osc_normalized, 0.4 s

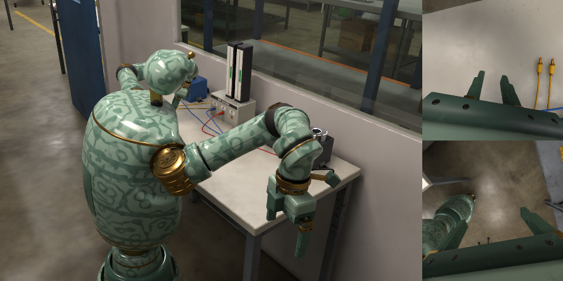R 236 -570 293, 0 0 -100, 0 -100 0, 110. L 324 577 83, -37 8 -93, 22 98 0, 34. Base. Camera -157 -1109 875, 33 81 -49, 93 -37 2

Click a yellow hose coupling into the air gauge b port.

[0.000, 0.002, 0.001, 0.000, 0.000, 0.000, -1.00, 0.000, 0.003, -0.002, 0.000, 0.000, 0.000, 0.39, -0.147, 0.398, 0.154]
